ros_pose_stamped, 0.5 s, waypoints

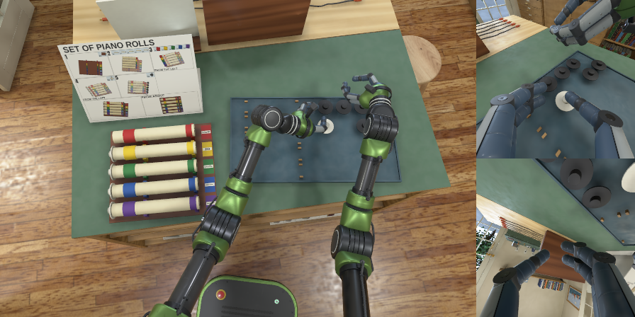R 904 -242 175, 68 42 -60, -69 64 -33, 17, tips 0 -18 145, 12 17 147, -12 17 146. L 800 -145 133, 62 -54 -57, -68 -74 -3, 28, tips 0 23 145, 12 -22 146, -12 -22 147. Base. Camera 290 58 1194, 29 4 -95, 11 -99 0
right_pose: {position: {x: 0.9041, y: -0.2421, z: 0.1749}, orientation: {x: -0.421, y: 0.788, z: 0.030, w: 0.448}}
right_gripper: {position: 0.0173}
right_thumb: {thumb_x: 0.0000, thumb_y: -0.0177, thumb_z: 0.1453}
right_index: {index_x: 0.0115, index_y: 0.0168, index_z: 0.1468}
right_middle: {middle_x: -0.0115, middle_y: 0.0167, middle_z: 0.1462}
left_pose: {position: {x: 0.8000, y: -0.1451, z: 0.1333}, orientation: {x: 0.823, y: -0.329, z: 0.436, w: 0.155}}
left_gripper: {position: 0.0279}
left_thumb: {thumb_x: 0.0000, thumb_y: 0.0231, thumb_z: 0.1453}
left_index: {index_x: 0.0115, index_y: -0.0216, index_z: 0.1463}
left_middle: {middle_x: -0.0115, middle_y: -0.0222, middle_z: 0.1468}
base: {forward: 0.0000, left: 0.0000, turn_left: 0.000}

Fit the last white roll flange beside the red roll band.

right_pose: {position: {x: 0.9038, y: -0.2430, z: 0.1750}, orientation: {x: -0.420, y: 0.788, z: 0.031, w: 0.448}}
right_thumb: {thumb_x: 0.0000, thumb_y: -0.0173, thumb_z: 0.1459}
right_index: {index_x: 0.0115, index_y: 0.0167, index_z: 0.1468}
right_middle: {middle_x: -0.0115, middle_y: 0.0168, middle_z: 0.1462}
left_pose: {position: {x: 0.8019, y: -0.1959, z: 0.1075}, orientation: {x: 0.795, y: -0.355, z: 0.490, w: 0.044}}
left_gripper: {position: 0.0278}
left_thumb: {thumb_x: 0.0000, thumb_y: 0.0234, thumb_z: 0.1453}
left_index: {index_x: 0.0115, index_y: -0.0217, index_z: 0.1463}
left_middle: {middle_x: -0.0115, middle_y: -0.0221, middle_z: 0.1467}
base: {forward: 0.0001, left: -0.0001, turn_left: 0.000}
